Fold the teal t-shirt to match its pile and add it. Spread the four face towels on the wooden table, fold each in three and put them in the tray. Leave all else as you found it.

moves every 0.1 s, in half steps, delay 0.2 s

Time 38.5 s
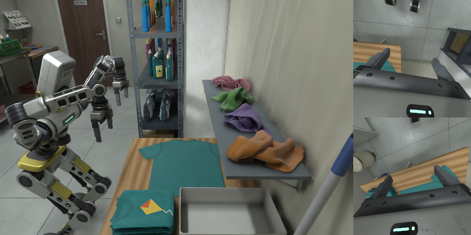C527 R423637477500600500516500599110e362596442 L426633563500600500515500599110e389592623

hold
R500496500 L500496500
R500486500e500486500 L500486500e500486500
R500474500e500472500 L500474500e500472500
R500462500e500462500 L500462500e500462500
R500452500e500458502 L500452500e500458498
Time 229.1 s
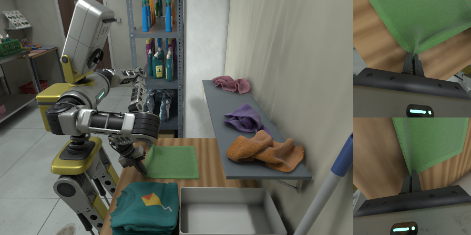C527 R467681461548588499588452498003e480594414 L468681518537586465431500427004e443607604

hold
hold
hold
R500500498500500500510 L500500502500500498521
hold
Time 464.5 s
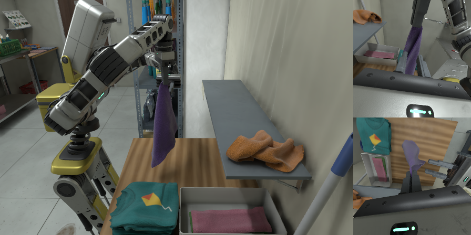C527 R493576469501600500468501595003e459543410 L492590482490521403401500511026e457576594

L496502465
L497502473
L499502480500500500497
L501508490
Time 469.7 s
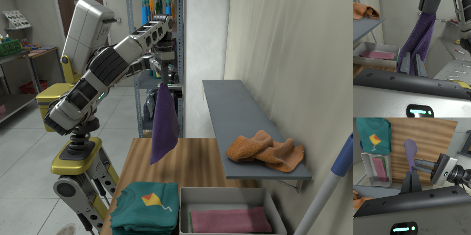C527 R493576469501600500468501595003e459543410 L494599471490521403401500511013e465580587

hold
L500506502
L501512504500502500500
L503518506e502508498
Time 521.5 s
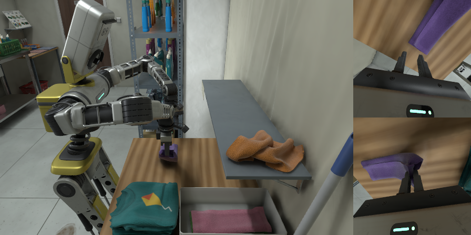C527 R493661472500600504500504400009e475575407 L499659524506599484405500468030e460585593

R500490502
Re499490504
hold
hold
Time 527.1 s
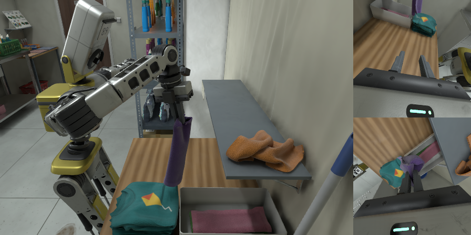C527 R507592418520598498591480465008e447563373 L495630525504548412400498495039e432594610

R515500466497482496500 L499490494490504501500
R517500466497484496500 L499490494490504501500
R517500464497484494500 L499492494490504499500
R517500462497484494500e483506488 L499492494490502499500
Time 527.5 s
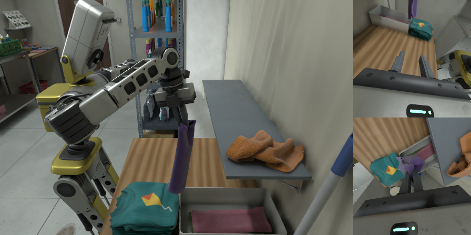C527 R511592410524597498594476477008e445566371 L495628523501541409400498498039e432595610

R518504458495484493500 L499492494490502499500e502498500
R520506458495484491500 L499492494490502499500e504498499
R520508458495486491500 L499492494490502499500e504500499
R517508462495488493500 L497494494490504499500
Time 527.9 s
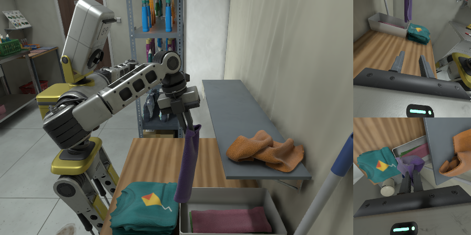C527 R514592402530596499595470488008e442568368 L494626522500534406400499500039e433595610

R514508470495490495500 L499494496492502499500
R511506477497492496500 L498496498496502499500
R506502487 L498498498
hold
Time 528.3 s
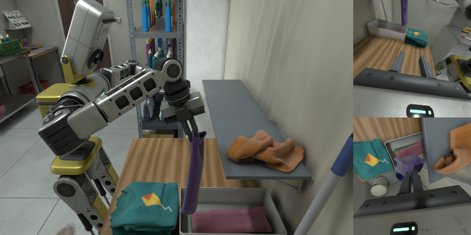C527 R518594394534594499594466497008e440570366 L494625521499528404400500501039e434596610

hold
hold
R500500502500498500500
hold
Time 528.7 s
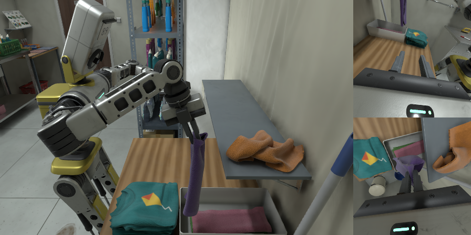C527 R518594393535594499594465498008e439571365 L494624521498528404400500502039e434596610

hold
hold
hold
hold
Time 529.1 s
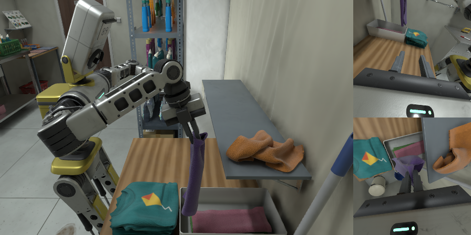C527 R518594393535594499594465498008e439571365 L494624521498528404400500502039e434596610

hold
hold
hold
hold
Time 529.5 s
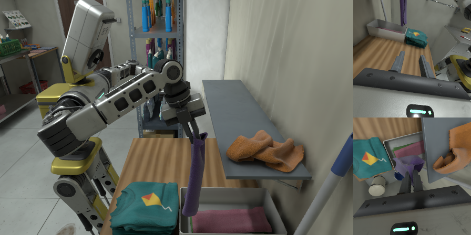C527 R518594393535594499594465498008e439571365 L494624521498528404400500502039e434596610

hold
hold
hold
hold
hold
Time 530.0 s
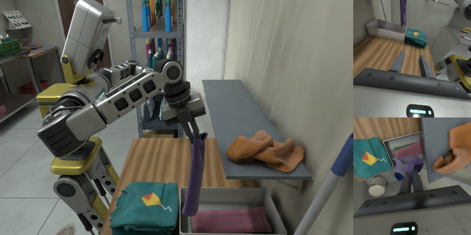C527 R518594393535594499594465498008e439571365 L494624521498528404400500502039e434596610

hold
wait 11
R503504504
R505510511500500498500
R506516517499500496500
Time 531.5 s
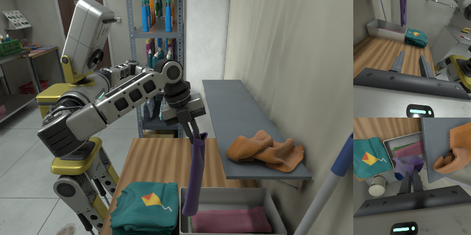C527 R518594393535594499594465498008e439571365 L494624521498528404400500502039e434596610

R506520517499498494500
R504526515501498494500
R503528510501500494500
R499530506499500492500
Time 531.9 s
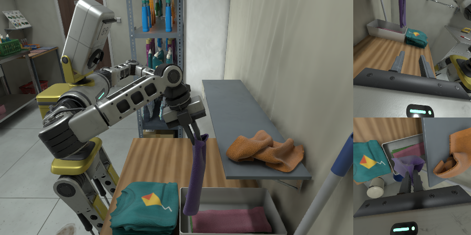C527 R520598397538593499593462499008e440572365 L494624521498528404400500502039e434596610

R494530503499498490500
R488530502499500490500
R486532502501500490500 L500500500
R492532503501500490500
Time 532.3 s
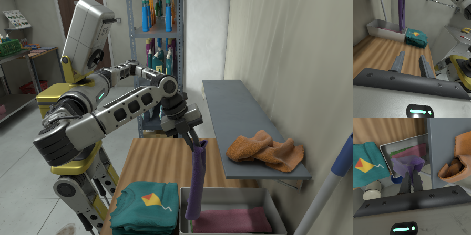C527 R519604398542591499591457499008e437576363 L494624521498528404400500502039e434596610

R498532500500500488500
R506530501500500486500
R512530500500500486500
R516530498500500486500
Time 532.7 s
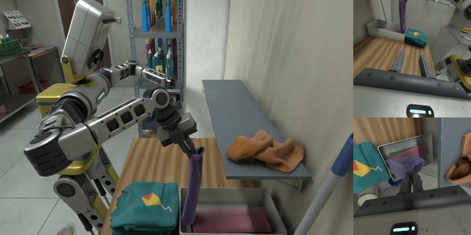C527 R518611398549587499587451499008e432580360 L494624521498528404400500502039e434596610

R518530498500500486500
R520528499500500486500
R520528499500500486500
R518528498500500484500
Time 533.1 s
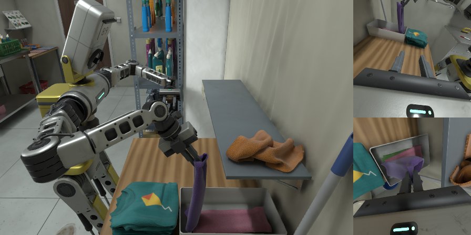C527 R521617398558582499582442499007e430583358 L494624521498528404400500502039e434596610

R518528498500500484500
R520526499500500486500
R522526499500500486500
R523526497500500488500
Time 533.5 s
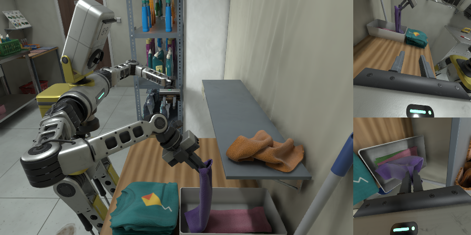C527 R525624398567574498574433499007e429586358 L494624521498528404400500502039e434596610

R521526497499500490500
R522526499499500492500e510498503
R522526499501500492500
R523524497501500492500
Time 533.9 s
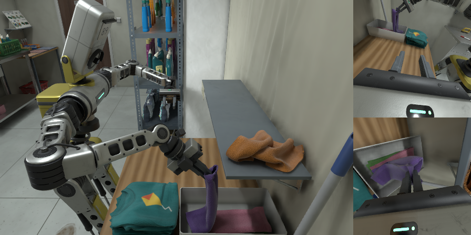C527 R530630397573568498568427499007e430588358 L494624521498528404400500502039e434596610

R521526497499500494500
R523524497499500492500
R525524497501500492500
R523522497501500492500
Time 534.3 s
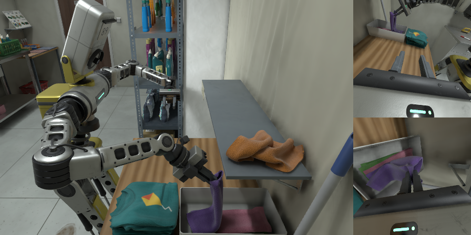C527 R535635397576565498565424499007e433589359 L494624521498528404400500502039e434596610

R520518499
R516514498499500494500
R512512500
R506506499
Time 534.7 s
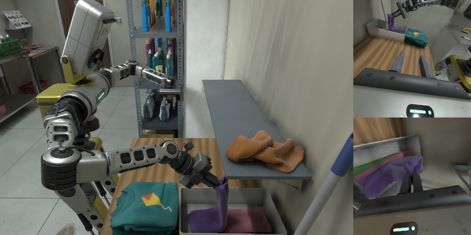C527 R540640396579561498561421499007e436591360 L494624521498528404400500502039e434596610

hold
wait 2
R506504499
R512510500
R518514500
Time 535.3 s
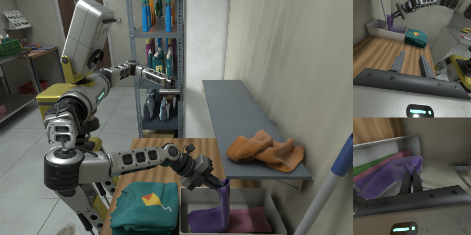C527 R541642396580560498560420500007e437592361 L494624521498528404400500502039e434596610

R521516497500502502500
R525520497
R527524497502500502500
R528526500
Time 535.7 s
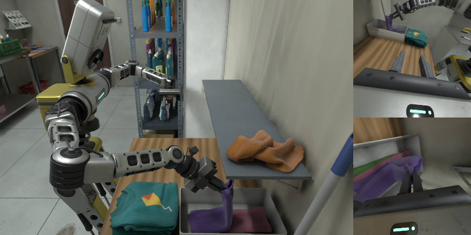C527 R545644396580561498561420499007e441592362 L494624521498528404400500502039e434596610

R528524500500500502500
R527524497500500502500
R527524497500500502500
R527524497500500502500
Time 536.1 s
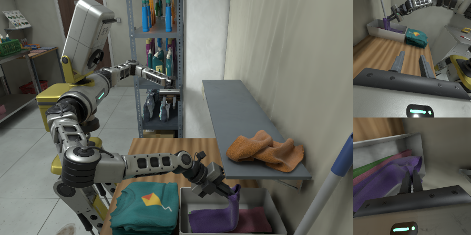C527 R551650396578562498562422499007e446594365 L494624521498528404400500502039e434596610

R529524498500500502500
R527524497500500502500
R526524499499500504500
R526526499
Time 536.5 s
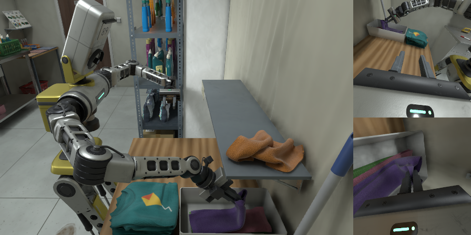C527 R557655395577564498564423499007e452596369 L494624521498528404400500502039e434596610

R527526497502500502500
R527526497501500504500e529502528
R527524497
R526524499500500502500
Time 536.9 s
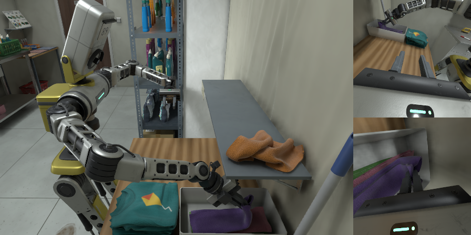C527 R563661395576565498565424499007e457598374 L494624521498528404400500502039e434596610

R525528497499500504500
R522524499499500506500
R520522501499500506500
R514520500499500506500
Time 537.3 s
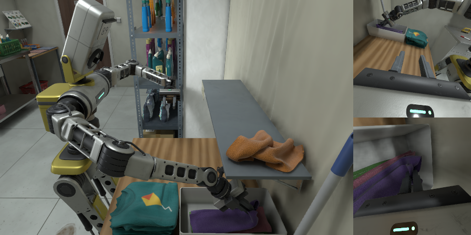C527 R568666394574567499567426499007e463599381 L494624521498528404400500502039e434596610

R510514499
R506506501
R502504500
hold
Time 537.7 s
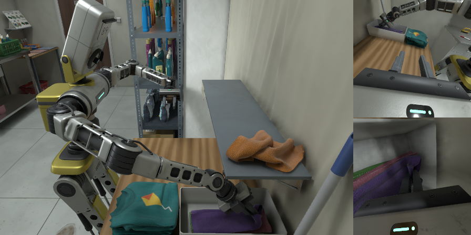C527 R572670394571570498570429499007e467602386 L494624521498528404400500502039e434596610

hold
hold
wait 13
R500500500502500502513
hold
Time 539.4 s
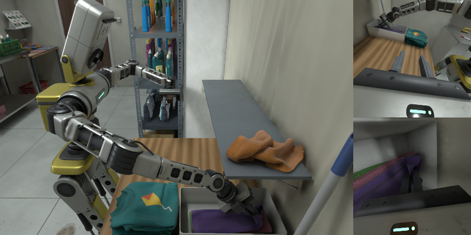C527 R572671394571570498570429499007e467603387 L494624521498528404400500502039e434596610

R500500500
hold
R500498500500502500511
R502496500
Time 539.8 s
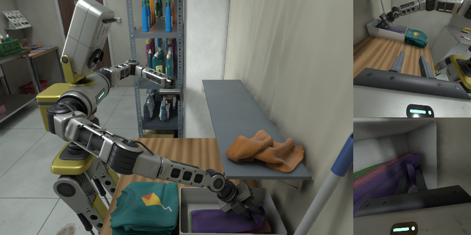C527 R572671394571571499571429499020e467603387 L494624521498528404400500502039e434596610

R504492501
R508488499499500494500
R512482500500500488500
R510476499500500484500
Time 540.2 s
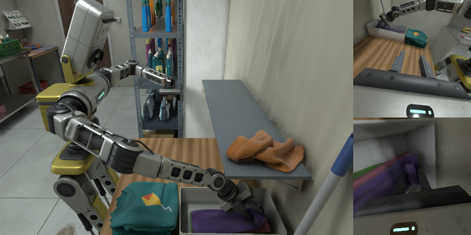C527 R572670394571571498571429498031e468602387 L494624521498528404400500502039e434596610

R502470500500500482500
R488468500500498484500
R476468501500498486500
R468474500
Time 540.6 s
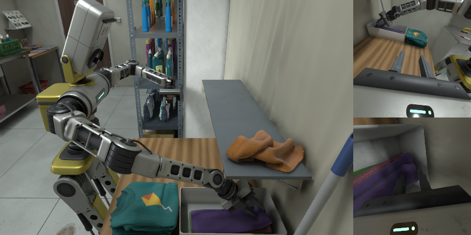C527 R574665394578562498562422499031e466601384 L494624521498528404400500502039e434596610

R464480499
R462482501
R458482500
R458482500
